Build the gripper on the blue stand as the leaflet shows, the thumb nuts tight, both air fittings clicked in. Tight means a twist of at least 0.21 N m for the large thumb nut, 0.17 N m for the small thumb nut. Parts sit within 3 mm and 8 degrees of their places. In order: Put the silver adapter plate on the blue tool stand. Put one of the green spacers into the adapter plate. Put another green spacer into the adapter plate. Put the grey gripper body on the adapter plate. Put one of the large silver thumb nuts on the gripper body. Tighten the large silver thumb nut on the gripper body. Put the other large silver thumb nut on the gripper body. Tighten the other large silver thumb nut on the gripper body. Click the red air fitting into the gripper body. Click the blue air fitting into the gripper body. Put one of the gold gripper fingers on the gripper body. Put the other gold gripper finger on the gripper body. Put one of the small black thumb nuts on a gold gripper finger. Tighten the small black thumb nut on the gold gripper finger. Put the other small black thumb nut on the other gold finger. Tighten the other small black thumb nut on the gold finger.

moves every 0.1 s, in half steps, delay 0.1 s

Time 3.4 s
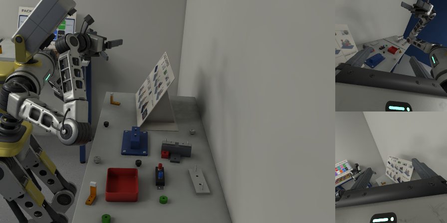C525 R453591599549507587587505450110e439647513 L429632662548507413413493451110e381697711

hold
R500496500 L500496500
R500484500e500484500 L500484500e500484500
R500468500e500468500 L500468500e499468497
R498454499e500456500 L500456500e500456500
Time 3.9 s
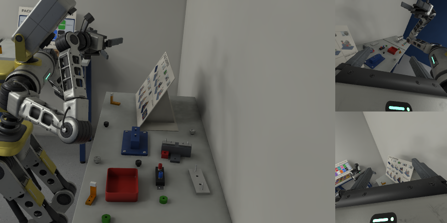C525 R453589599549507587587505450110e439645513 L430630662548507413413493451110e381696711

R500448500e503448502 L500448500e504448509
R500448500e503448502 L500448500e506448510
R500456500e500456500 L500454500e502456504
R500460500e498460499 L500460500e499462497
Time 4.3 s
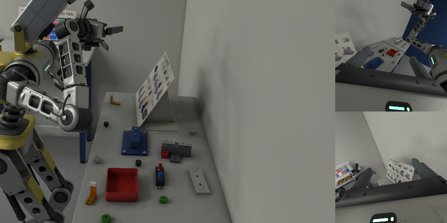C525 R453578599549507587587505450110e440635513 L429619662548507413413493451110e382685713

R500460500e500460500 L500460500e499460497
R500460500e500460500 L500460500e499460497
R500460500e500460500 L500458500e498458499
R500462500e498460499 L500462500e498462496
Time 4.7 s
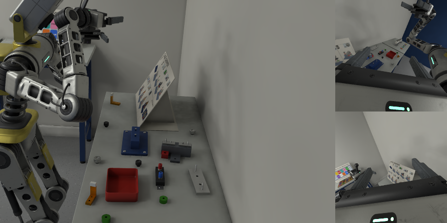C525 R453569599549507587587505450110e440626513 L429610662548507413413493451110e382677712

R500470500e498468496 L500470500e493470489
R500484500 Le494484490
L500496500
hold
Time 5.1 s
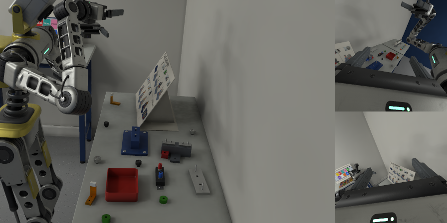C525 R453564599549507587587505450110e439619513 L429606661548507413413493451110e381670711

hold
hold
R500500500
B500500496
B500500489
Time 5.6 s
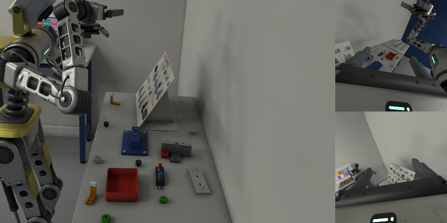C525 R453564599549507587587505450110e439620513 L429605662548507413413493451110e381670711

B500500479
B500500469
L501500498 B500500459
R499500497 B500500450
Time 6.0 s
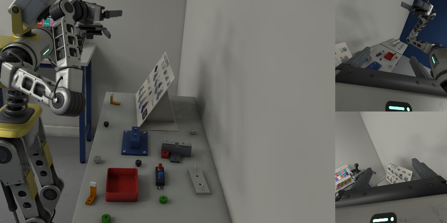C525 R452564594554507584584505445110e434620509 L432605658543507410410493456110e387670710

B500500443
B500500436
B500500431
B500500426
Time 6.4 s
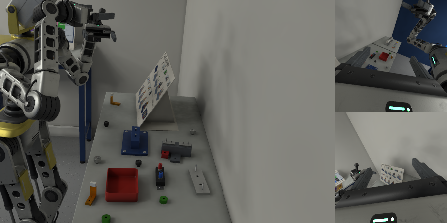C525 R448564579567507574573505432110e416620498 L440605645528507404404493472110e403670704

B500500422
B500500419
B500500417
B500500417
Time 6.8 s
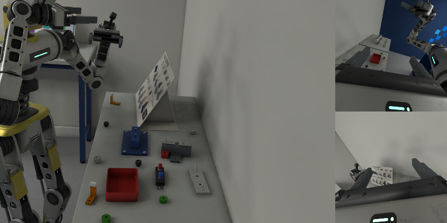C525 R440564561582507556556505417110e389620489 L446605627505507400400493494110e424670693

B500500419
L500500500 B500500421
B500500424
B500500429
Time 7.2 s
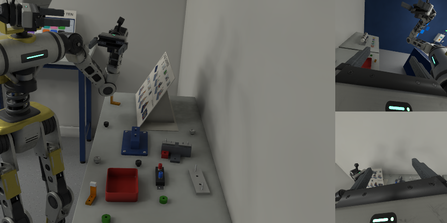C525 R426564543593507535535505406110e360620486 L448605606481507402402493519110e442670675

B500500435
B500500442
B500500449
B500500457
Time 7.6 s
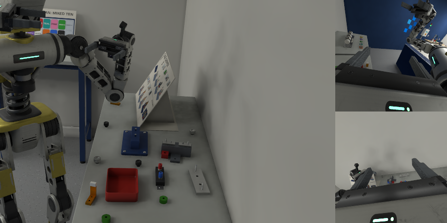C525 R411564532598507516515505401110e336620489 L446605589462507408408493537110e454670658

B500500466
B500500476
R502500501 B500500486
L501500503 B501500497
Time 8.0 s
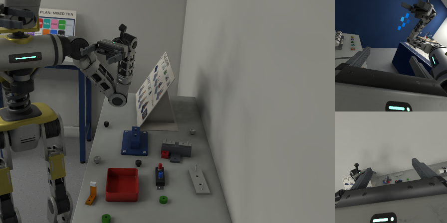C525 R403564527600507505505505400110e323620492 L443605581453507412412493547110e459670648

B507500511
B516500528
R505500499 B526501544
L504502498 B533502556
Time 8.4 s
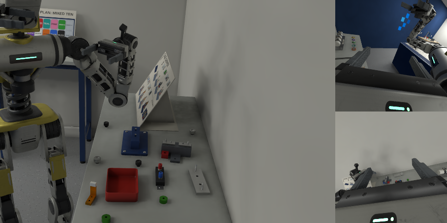C525 R407564527599507508508505400110e328620489 L445605581455507411411494544110e459670648

B538502564
L502500501 B540502568
B539502567
B535502560
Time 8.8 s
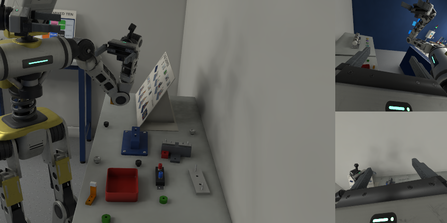C525 R435564524596507528528505404110e370619469 L461605585475507404403493525110e460670655

B529502549
B520501534
R497500501 B510500517
R496500500
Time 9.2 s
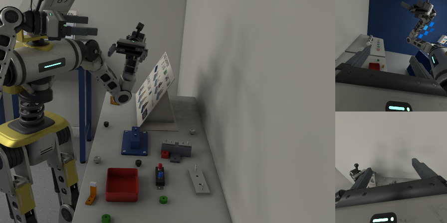C525 R453564526591507541540505409110e391619464 L471606590487507401401493512110e461670658

L496498500
hold
hold
hold
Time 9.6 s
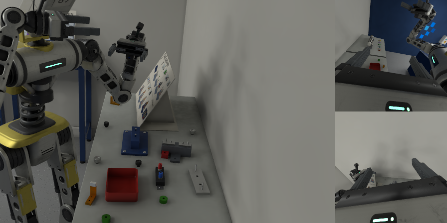C525 R452564526591507541541505409110e390620464 L470605590487507401401493512110e460670658

hold
hold
L515516490503498499500
L531536479507498500495
L549554468510496499500
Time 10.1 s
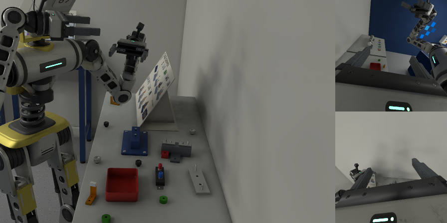C525 R452564526591507541540505409110e390620464 L471606589488508401401493512110e460671658

L559566462513494498496
L564572458514494499500
L566574457514494499497
L569574457514492499500
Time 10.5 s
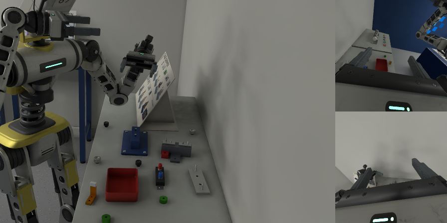C525 R452564526591507541540505409110e390620464 L483620581491516402401493508101e458673657

L569574457514492496496
L567574456514492496500
L567574456514492499497
L568576458514494499500e520500474
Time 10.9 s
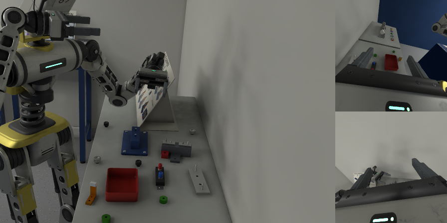C525 R452564526591507541540505409110e390620464 L497635572496526404400494503094e459673655

L570574459515494497496e522500471
L569574457515492497500
L569574457515492497497
L569574457513492498500
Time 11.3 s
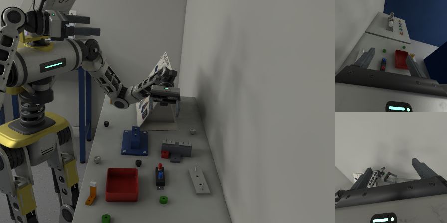C525 R452564526591507541540505409110e390620464 L511652563500536407400495498087e464673649

L569572457513492498496
L569572457514492496500
L568572458515492497496e527492449
L568574458514492499500
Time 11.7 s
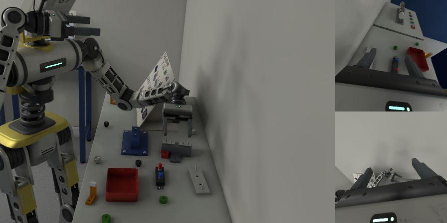C525 R452564526591507541540505409110e390620464 L527670552505547412400497493076e471671638

L569572457513492498497
L567568460514494496500
L561562463513494498500
L547548472510494499500
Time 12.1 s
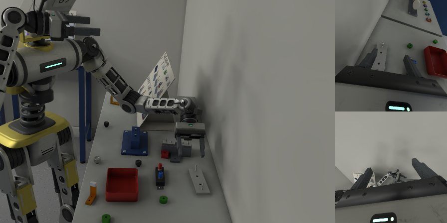C525 R452564526591507541540505409110e390620464 L540683545508554416401498489073e476668629

L533532480505496499500
L519514490504496498500
hold
L502500501
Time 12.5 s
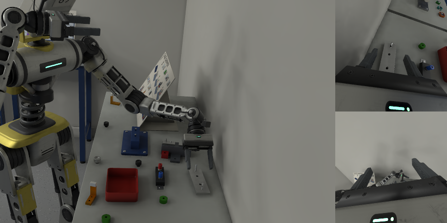C525 R452564526591507541540505409110e390620464 L547691540511559420401500486073e479664622

hold
hold
hold
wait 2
L500516496
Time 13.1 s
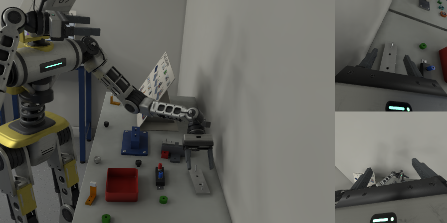C525 R452564526591507541540505409110e390620464 L547691540512559420401500486073e479664622

L501532494
L500542493
L501540494
L500534496
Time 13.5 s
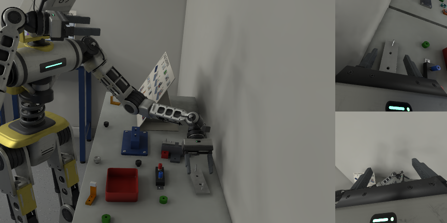C525 R452564526591507541540505409110e390620464 L547698539512559420401500486073e479665620

L501524498
L500518500
L500516500
L500510500
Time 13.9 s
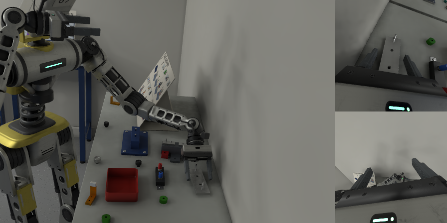C525 R452564526591507541540505409110e390620464 L547703539512559420401500486073e478665618

L500504500
hold
L500502500500500500460
L500500500500500500460
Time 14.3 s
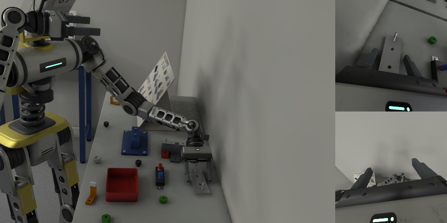C525 R452564526591507541540505409110e390620464 L547704539512559420401500486071e478665618

L500500500500500500460
L500498500500500500490
L500498500500500500490
L500498500500500500490
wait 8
L495476501e495506504
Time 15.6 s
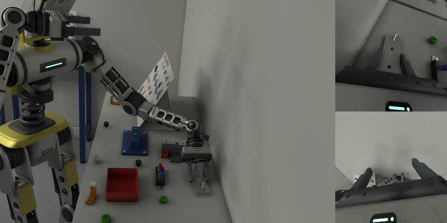C525 R453564526591507541540505409110e390620464 L547704539512559420401500486049e478665618

L486456508
L463448520500502500500
L437450533
L422448538499504502500
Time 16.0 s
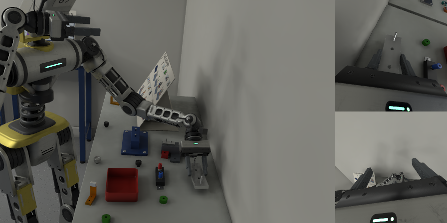C525 R453564525591507541541505409110e390620464 L544697541512559420401500486049e476668623

L419448541497504501500e460526565
L419452543498504499500e458522564
L418460550500504500500e459516566
L420468558499504502500e457510570
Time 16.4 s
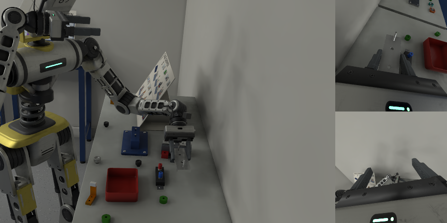C525 R453564526591507541541505409110e390620464 L527686549510559420401501488049e468673638

L423476562499504502500e450506570
L423486564500504500500
L425492570500504500500
L426498572499504502500
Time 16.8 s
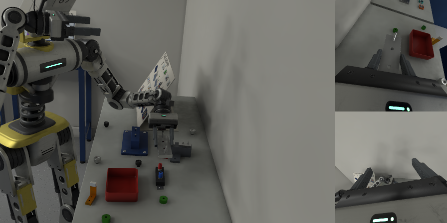C525 R453564526591507541541505409110e390620464 L508681564508559420400501490049e454674657

L427500573499504502500e423490569
L427500573500504500500e416486562
L429500574500504500500
L434504578500504500500
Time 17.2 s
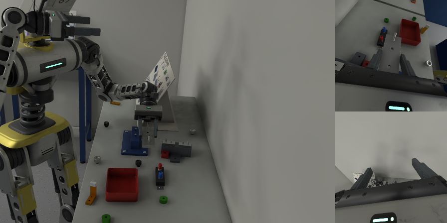C525 R453564526591507541541505409110e390620464 L494681577506559419400500492049e441672668

L443508583
L465514584500504500500
L486520580
L499526557
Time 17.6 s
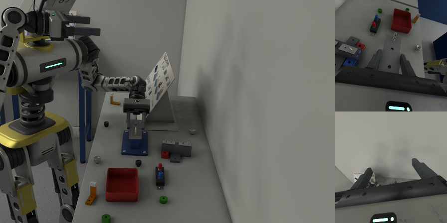C525 R452564526591507541541505409110e390620464 L483682594504559419400500495049e422666678

L503528534
L504518514
hold
hold
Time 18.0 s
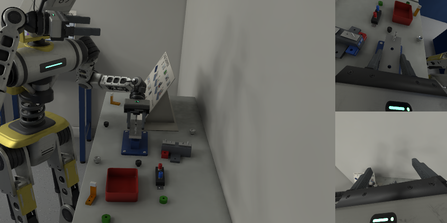C525 R452564526591507541541505409110e390620464 L483687603504559419400500496049e417664679

hold
hold
hold
L499500502
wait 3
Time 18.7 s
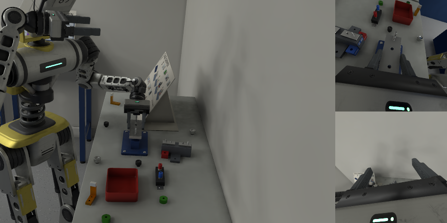C525 R452564526591507541540505409110e390620464 L483687603504559419400500495049e416664679

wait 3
L500502500
L502506501
L502508501
L500508500
L500508500
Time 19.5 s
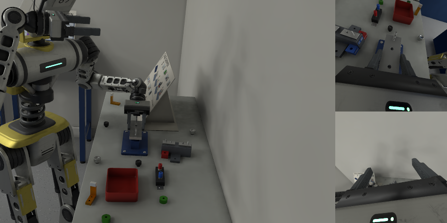C525 R452564526591507541540505409110e390620464 L483689603504559419400500495049e416664679

L500508500
L500508500
L500508500
L500506500
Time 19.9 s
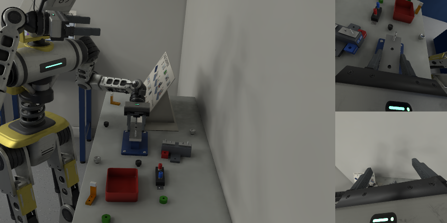C525 R452564526591507541540505409110e390620464 L483691603504559419400500495049e416664678

hold
L500500500
hold
hold
L500500500500500500513
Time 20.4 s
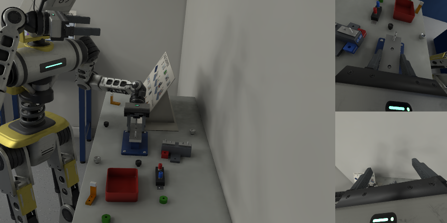C525 R452564526591507541540505409110e390620464 L483691603504559419400500495049e416665678

hold
hold
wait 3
L500476500
L504448498500498500500
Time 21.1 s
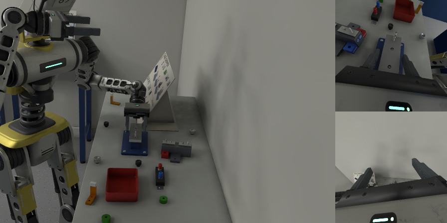C525 R452564526591507541540505409110e390620464 L483691603504559419400500495062e416665678

L524430486502492501500
L549426475504486500500
L572434463508482502500e599502500
L583444456508478502500
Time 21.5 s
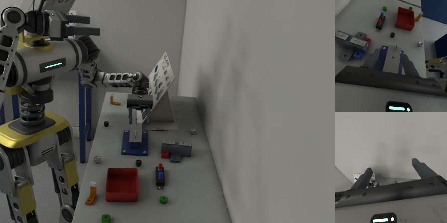C525 R452564526591507541540505409110e390620464 L490676599509561421401500488062e430663680

L588450456508474502500
L584454459509476501500
L565464468506480501500
L544474479504486500500
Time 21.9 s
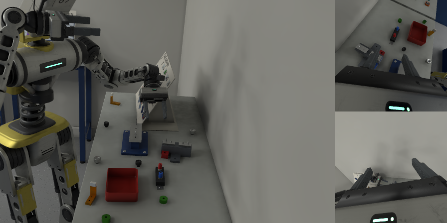C525 R452564526591507541540505409110e390620464 L508666590521566428404500472062e453659678

L522488490
hold
hold
L500500500
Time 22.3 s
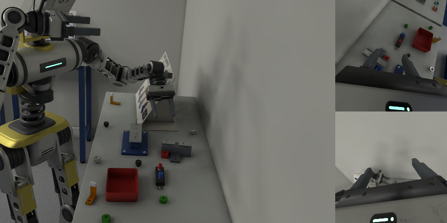C525 R452564526591507541540505409110e390620464 L512664588524567430405500468062e457657677

hold
R501502503500498500500
R502506513497494501500
R503510523496486500500e497500501
R506516534494480499500e492502498
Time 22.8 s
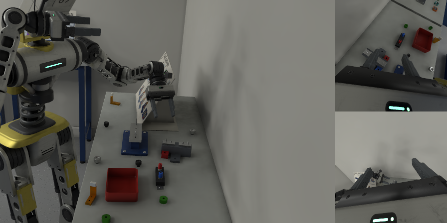C525 R453565527590508544543504410110e391620464 L512664588524567430405500468062e456657677

R505520542494474499500e492504498
R503524550495468497500e496510500
R503524555498464496500e492510498
R502524557503462495500e492512498
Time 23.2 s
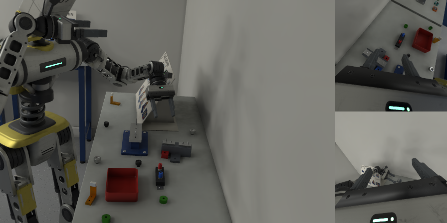C525 R454569536581509558558500419110e389621464 L512664588524567430405500468062e456657677

R502518552511460493500e489512498
R504514544519464490500e486516496
R512508530527472490500e486516496
R524504514534480490500e490514501
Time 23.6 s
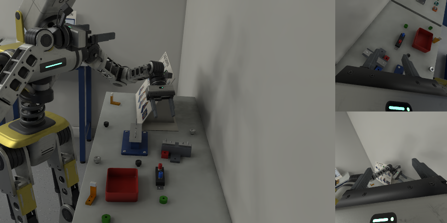C525 R454573547562500578578501438110e387623463 L512664588524567430405500468062e457658677

R540504495538492490500e487516499
R558514471542508495500e483518497
R576530449543522502500e484518500
R590552428540536507500e480514498
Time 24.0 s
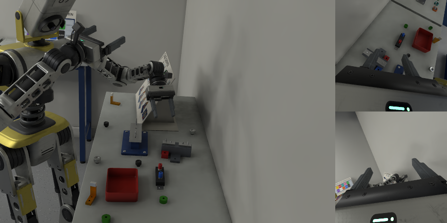C525 R465576545558471576581515444110e384628463 L512664588524567430405500468062e457658677

R600580412533548515500
R602616395523558525500e482516499
R590646388512564535500e480512498
R570676383503566543500e480508498
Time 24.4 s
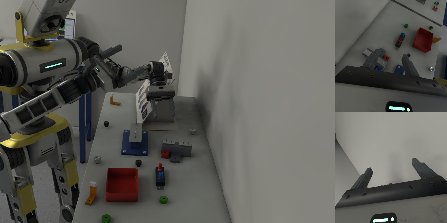C525 R483591528581466548559535427110e381631463 L512664588524567430405500468062e457658677

R546698385493562552500e480508498
R517706392486556559500e482508499
R487708402482550563500e484510500
R462700413476542565500e486508501
